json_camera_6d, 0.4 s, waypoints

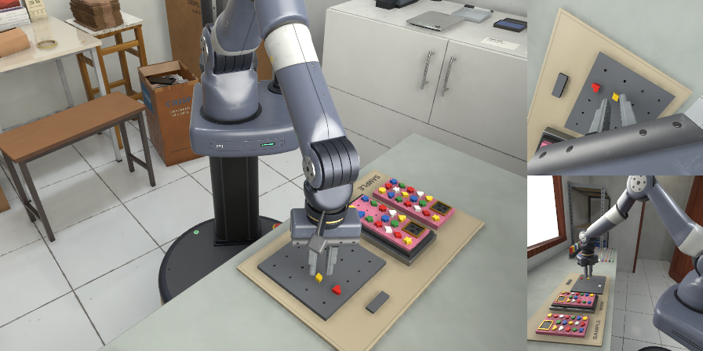R 102 163 795, 1 81 59, -100 2 -1, 19. Base. Camera 1470, -1 -81 -59
{"arm": {"position": [0.102, 0.163, 0.795], "rotation": [0.019, 0.589, -0.808, -1.000, 0.017, -0.011], "gripper": 0.019}, "base": [0.000, 0.000, 0.000]}

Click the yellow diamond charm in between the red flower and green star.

{"arm": {"position": [0.101, 0.176, 0.802], "rotation": [0.023, 0.585, -0.811, -1.000, 0.017, -0.016], "gripper": 0.019}, "base": [0.000, 0.000, 0.000]}
